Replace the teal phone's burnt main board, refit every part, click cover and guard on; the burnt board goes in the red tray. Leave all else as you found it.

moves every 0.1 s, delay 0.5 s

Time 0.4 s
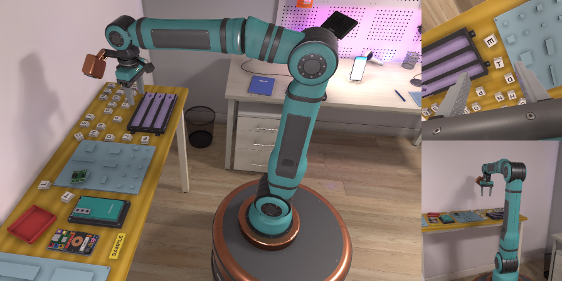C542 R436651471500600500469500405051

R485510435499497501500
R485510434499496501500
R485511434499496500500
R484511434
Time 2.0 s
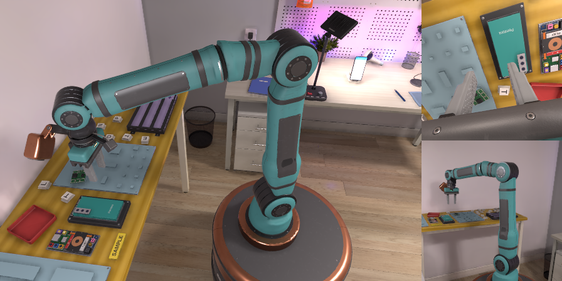C542 R419667395500600501483501401044

hold
hold
hold
hold
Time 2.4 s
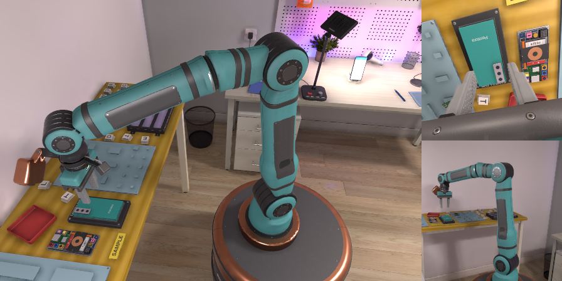C542 R416674383500600501487501401044

hold
R502498501
hold
hold
R502498501
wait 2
R496501502500500501480
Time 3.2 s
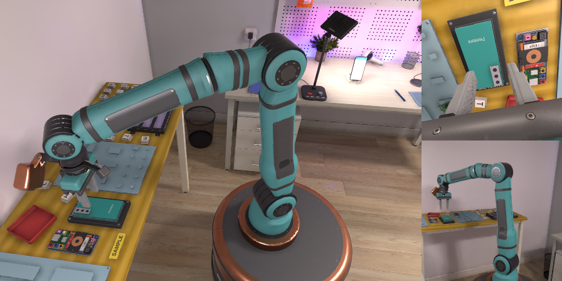C542 R416676382500600500488501401044

R489506502
R480513504
R473520505499501500500
R472526506
R475529505
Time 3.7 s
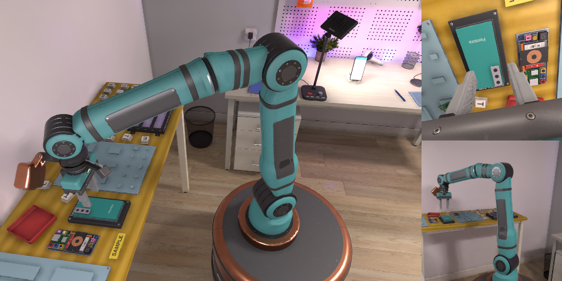C542 R416675383500600500488500401042

R483526504
R490521502
R496512501
hold
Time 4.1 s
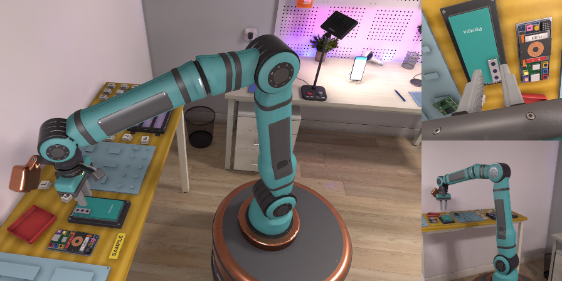C542 R410680383500600500488500401024

hold
hold
R502504501
R502508501500501501500
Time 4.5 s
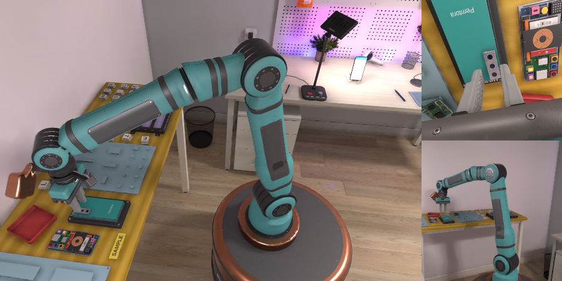C542 R404688384500600500487500401024

R502512501
R501513500
R501511500
R501509500
R501506500
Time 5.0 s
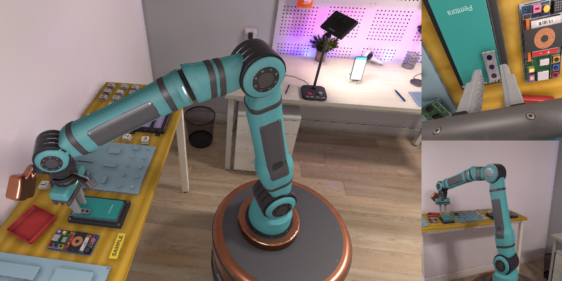C542 R404690384500600500487500401024

R501504500
hold
hold
R501501500
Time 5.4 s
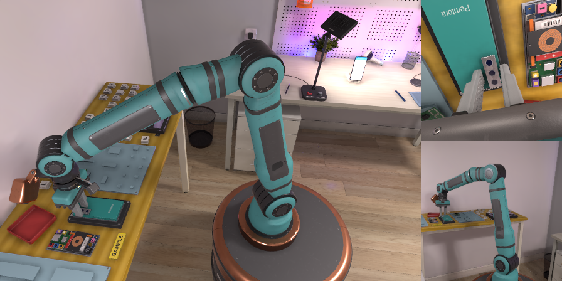C542 R404694384499600500486500401024

R501499500500500500476
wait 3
R501499501
R501497501
R501495501
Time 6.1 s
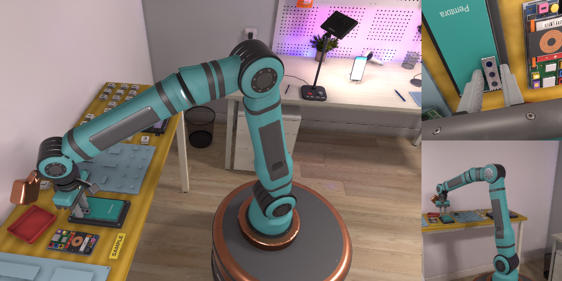C542 R404695384499600500486500401017

R501493501
R501490501
R501489500
R502487502
R508489508
R515492517
R525496529
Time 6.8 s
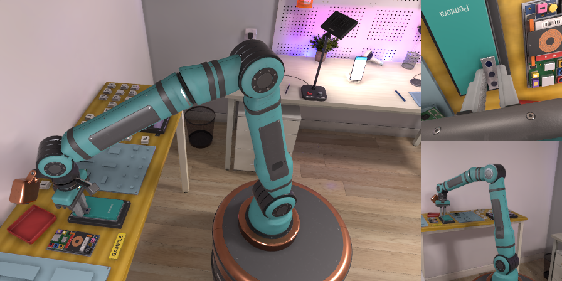C542 R404694384499600500486500401016

R532498539
R539498547
R543499550
R544500552
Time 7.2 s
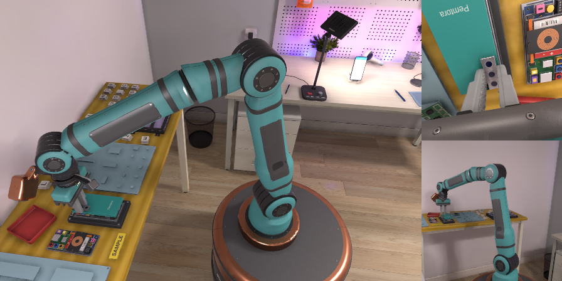C542 R405691385499600500486500401016

R544502551
R538509546
R531516537
R521520525
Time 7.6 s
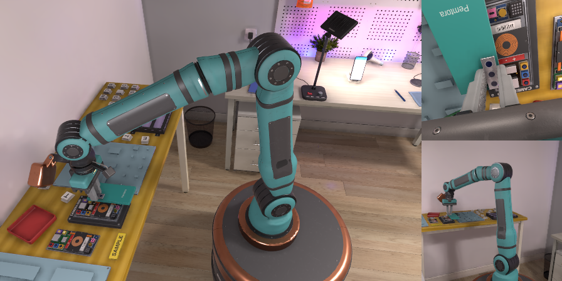C542 R414690397499600500486499401016

R513519514
R506516507
R503513503
R502513501
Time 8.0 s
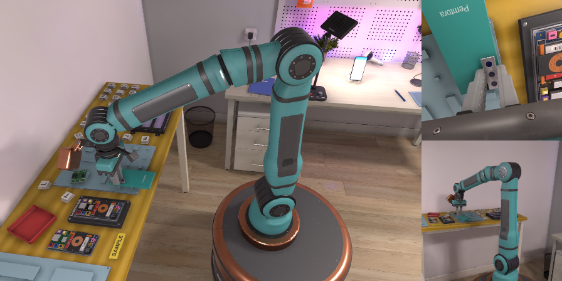C542 R427692413499600499486499401016

R502514501
R502514501
R502515501
hold
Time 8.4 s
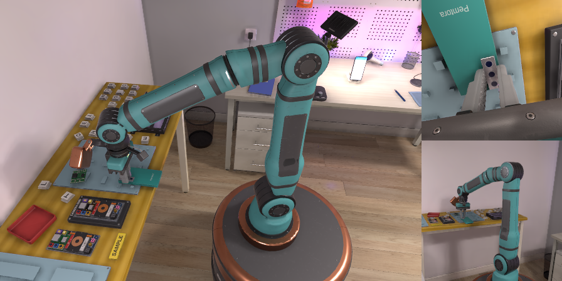C542 R430697418498600500487500401017

hold
R502507501
R502500501
R502496501
R502493501
R501488500
R501483500
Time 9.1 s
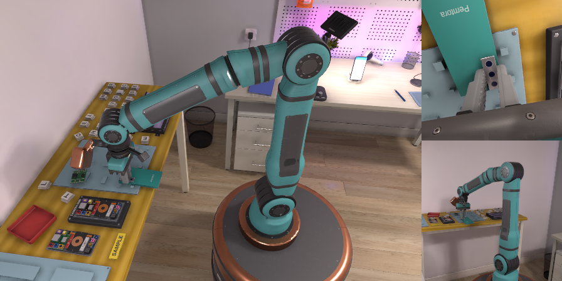C542 R430697418497600501486500401017

R501479499
R501479500
R501484500
R501490500
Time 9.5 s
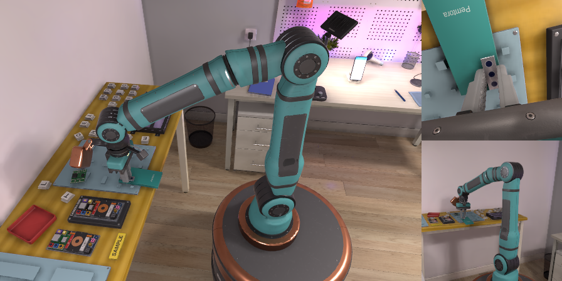C542 R431696418499600500486500401016

hold
hold
hold
R499499507
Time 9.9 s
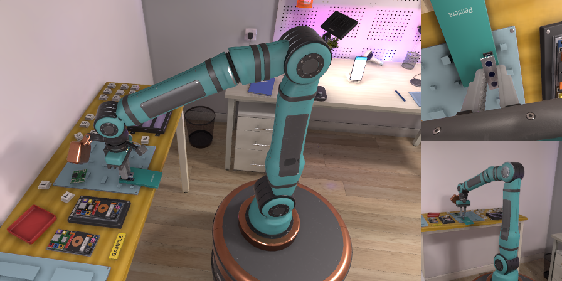C542 R431691418499600500486500401016

R496499515
R491499527
R486499537
R482501548
R479504554
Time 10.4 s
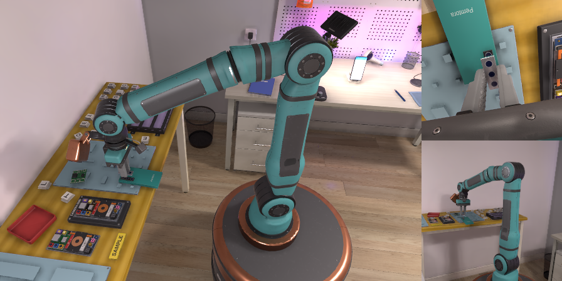C542 R431689418499600500486500401016

R481513550
R485520541
R491523526
R496521515
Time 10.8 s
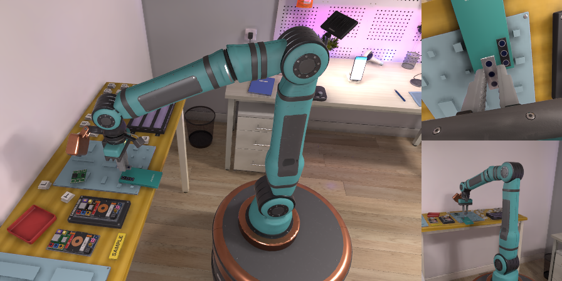C542 R427689426499600500486499401016

R499516506
R500513502
R501510500
R501507500
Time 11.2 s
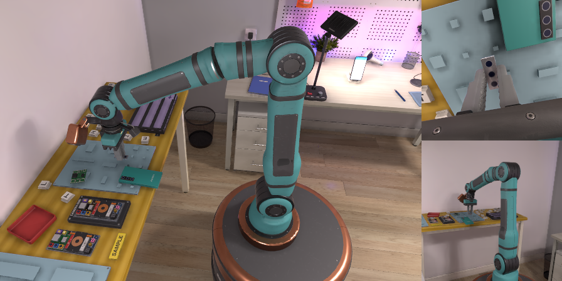C542 R421694441500600499486499401016

R501504500
R501502500
hold
hold
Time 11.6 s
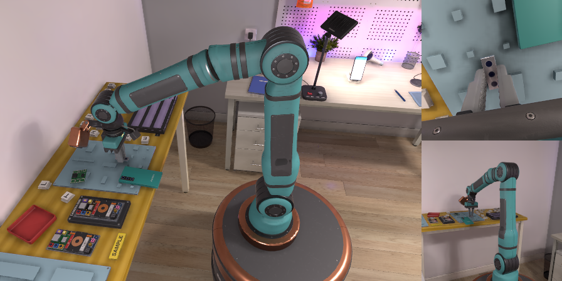C542 R420699444499600500486500401016

R500501500
R500499500500500500510
R500499500500500500507
hold
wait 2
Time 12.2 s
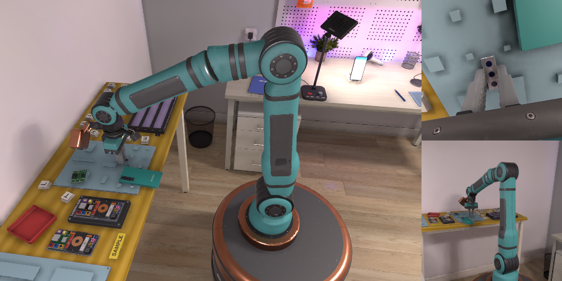C542 R420701444500600500486500401016

R501496500
R501494500
R501491500
R501487500
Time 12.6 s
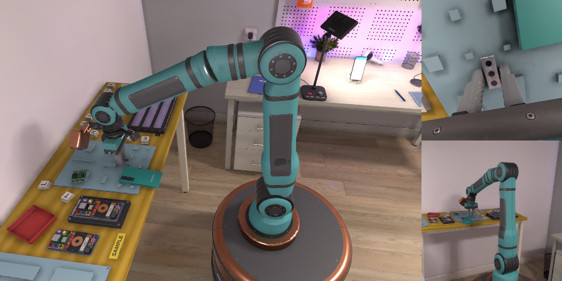C542 R420701444500600500486500401023

R501482495
R501477488
R500477472
R499479457500500500540
R498486443500500500540
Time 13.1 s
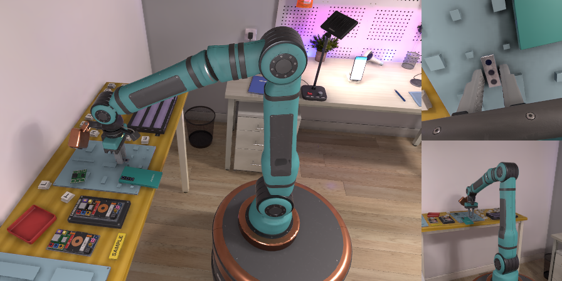C542 R420700444500600500486500401023

R497492435500500500540
R497497431500500500521
R497499429
R498499428
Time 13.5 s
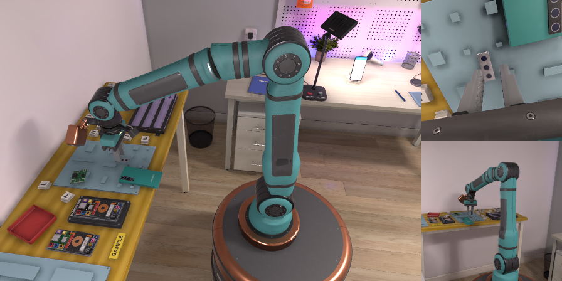C542 R420694440500600500486500401023

R498499429
R498501436
R498503445
R499506460
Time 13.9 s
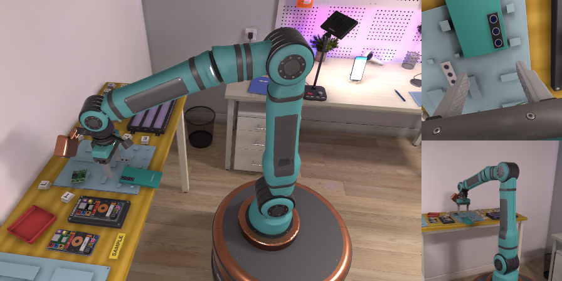C542 R419690422500600500486500401066

R500508473
R500507485
hold
hold
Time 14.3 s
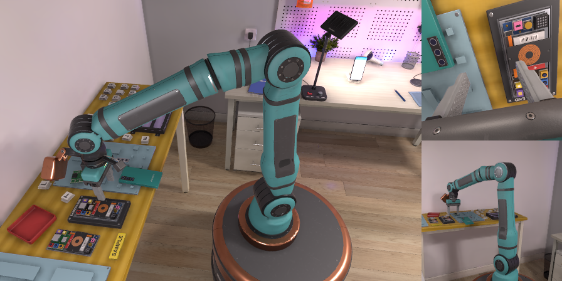C542 R419690399500600501486501401066

hold
hold
R501501501
R501503501
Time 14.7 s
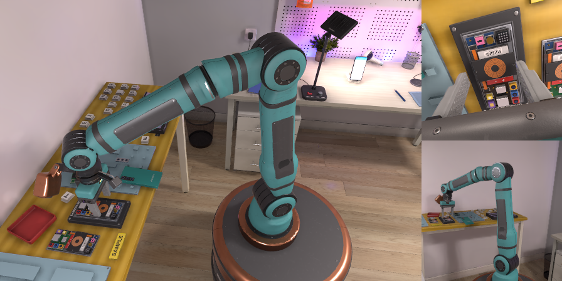C542 R418693388500600501486501401066

R502505500
R501506500
R501505500500499500500
R501504501
hold
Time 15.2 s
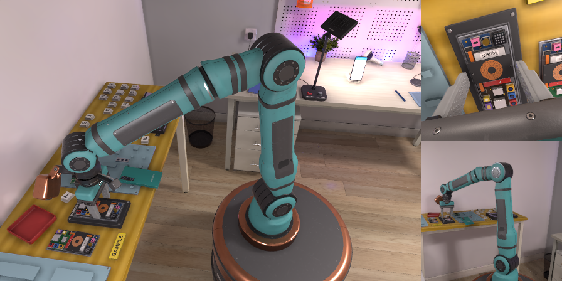C542 R418694388500600500486500401066

hold
hold
hold
R501499500500500500491
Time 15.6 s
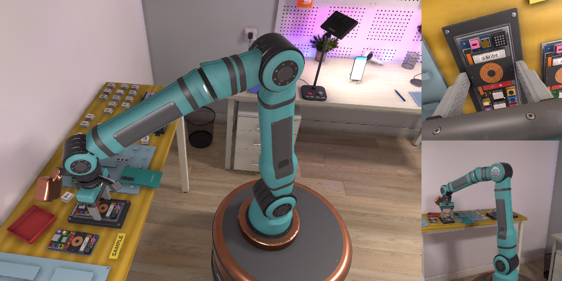C542 R418696388500600500487500401066

hold
hold
hold
R501498500500500501496
R501496500
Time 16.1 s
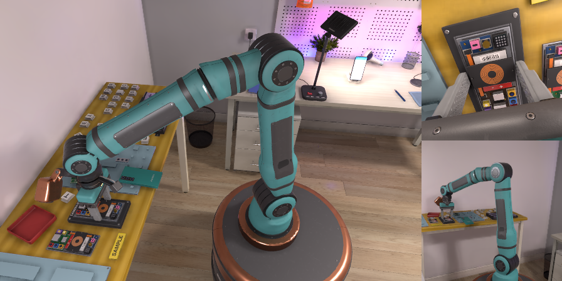C542 R418696388500600500487500401066

R501492501
R501489501
R500486505
R498485513
R495486526
R492489541
